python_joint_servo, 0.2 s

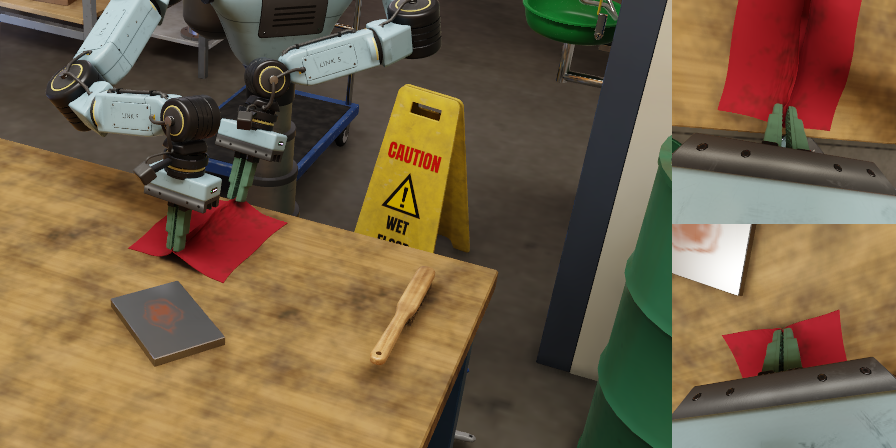R joints 50 42 -41 86 49 -104 75, 520 -361 35, 11 -14 -98, -77 -64 1, 2. L joints 87 -12 -103 80 70 -60 49, 402 -216 36, 27 -33 -91, -77 -64 0, 7. Torso joints 296. Camera 1809 -737 885, -76 39 -51, 41 91 8
right.servo_j([0.881, 0.738, -0.711, 1.508, 0.855, -1.817, 1.305])
right.gripper.move(0.002)
left.servo_j([1.514, -0.211, -1.795, 1.391, 1.226, -1.042, 0.852])
left.gripper.move(0.007)
torso.move(0.296)

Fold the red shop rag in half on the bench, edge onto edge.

right.servo_j([0.902, 0.748, -0.706, 1.523, 0.869, -1.864, 1.303])
right.gripper.move(0.001)
left.servo_j([1.522, -0.195, -1.755, 1.408, 1.264, -1.048, 0.841])
left.gripper.move(0.005)
